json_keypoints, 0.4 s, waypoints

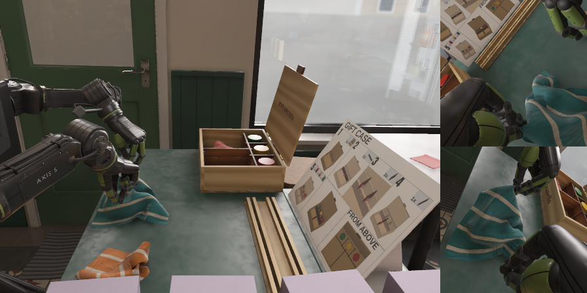R 433 -128 916, -1 0 -100, 32 95 0, 0, tips 15 45 122, 25 50 126, 5 50 125, -10 41 60, -22 40 54. L 437 55 922, 0 0 -100, -92 39 0, 0, tips 12 -42 125, 24 -47 125, 6 -52 126, -10 -43 56, -22 -42 51. Base. Camera 614 -832 1347, 9 92 -38, 100 -8 4
{"right": {"points": [433.8, -128.1, 1036.1, 429.9, -137.3, 916.1, 436.3, -118.4, 916.1], "thumb": [15.2, 44.6, 122.4], "index": [24.8, 50.4, 125.8], "middle": [5.0, 50.2, 125.1], "ring": [-10.0, 41.3, 60.1], "little": [-21.7, 39.9, 54.5]}, "left": {"points": [437.4, 54.6, 1042.0, 428.1, 58.5, 922.0, 446.5, 50.7, 922.0], "thumb": [11.8, -42.2, 124.9], "index": [24.5, -47.1, 124.6], "middle": [5.7, -52.0, 125.8], "ring": [-9.9, -42.6, 56.1], "little": [-21.8, -41.6, 51.2]}, "base": [0.0, 0.0, 0.000]}

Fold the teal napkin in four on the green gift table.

{"right": {"points": [437.7, -122.4, 1058.3, 432.5, -131.1, 938.3, 441.1, -113.0, 938.3], "thumb": [16.2, 45.8, 122.0], "index": [24.2, 49.0, 125.1], "middle": [5.0, 49.6, 124.7], "ring": [-10.0, 41.5, 60.5], "little": [-21.4, 39.8, 54.5]}, "left": {"points": [439.3, 65.8, 1064.3, 429.7, 69.4, 944.3, 448.4, 62.4, 944.3], "thumb": [18.2, -72.8, 110.9], "index": [19.5, -35.2, 119.0], "middle": [4.5, -36.5, 116.7], "ring": [-9.9, -42.1, 56.2], "little": [-21.4, -41.6, 51.1]}, "base": [0.1, 0.4, 0.000]}
